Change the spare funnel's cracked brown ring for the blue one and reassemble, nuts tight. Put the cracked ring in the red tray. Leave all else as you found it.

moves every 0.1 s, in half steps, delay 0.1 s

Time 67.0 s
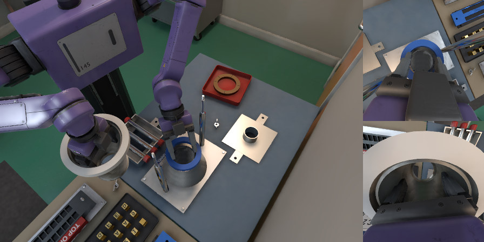C557 R437651320500600500534500594087e354589312 L491676332518583447405500468062e503574419

hold
hold
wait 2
L499506501
L499512501
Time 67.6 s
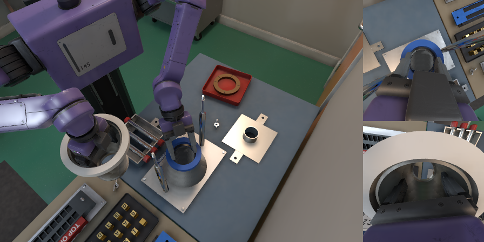C557 R437651320500600500534500594087e354589312 L491677332518583447405500468062e504574419

L500518503
L501520501
L501516501
L499512501
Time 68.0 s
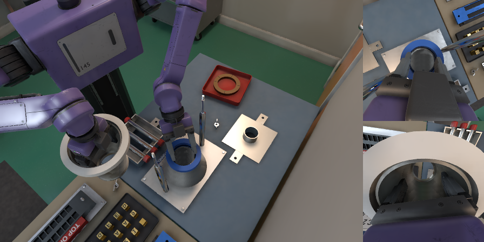C557 R437651320500600500534500594087e354589312 L491679332518583447405500468062e504576418

L499506501
hold
hold
hold
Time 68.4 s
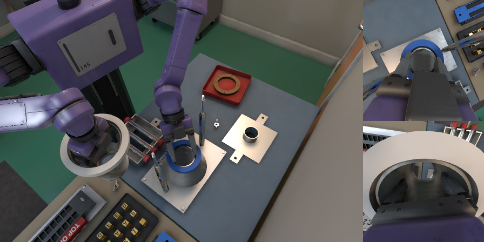C557 R437651320500600500534500594087e354589312 L491681332518583447405500468062e504577417

L500500503500500500490
L500500503500500500490
L499498501500500500494
hold
